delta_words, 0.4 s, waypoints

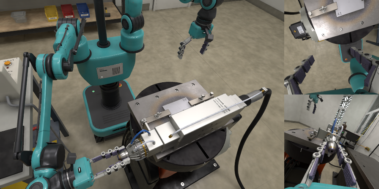R -27 575 190, 91 -1 42, 41 -19 -89, 34. L 273 476 648, 0 100 0, -93 0 -38, 116. Camera 642, 6 77 63, 100 -7 0

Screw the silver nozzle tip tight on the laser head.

R down 1 tipnear 54 cw 1 tipright 24 close 10 L right 0 tipaway 0
